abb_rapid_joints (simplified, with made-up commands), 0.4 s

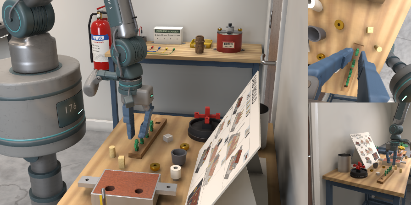R joints 13 38 127 0 15 -109, 439 -91 72, 0 0 -100, -99 -10 0, 19. Torso joints 303. Camera 912 -981 582, -38 84 -38, 91 40 -3
MoveAbsJ [12.6,38.2,127.0,0.4,14.6,-109.0], v10, fine, tool0;
g_MoveTo 19.0;
Set_torso [303.2];

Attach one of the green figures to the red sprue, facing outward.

MoveAbsJ [12.4,38.9,126.8,0.4,14.2,-108.5], v10, fine, tool0;
